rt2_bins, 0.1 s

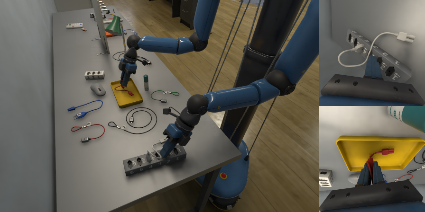R 458 -409 57, 41 0 -91, 1 100 0, 13. L 550 74 50, 60 -5 -80, -79 6 -61, 0. Base. Camera 799 387 664, -43 -59 -68, -80 60 -1

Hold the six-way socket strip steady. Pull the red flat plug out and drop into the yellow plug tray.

0 128 128 128 128 128 128 174 128 128 128 128 128 128 255 128 128 128
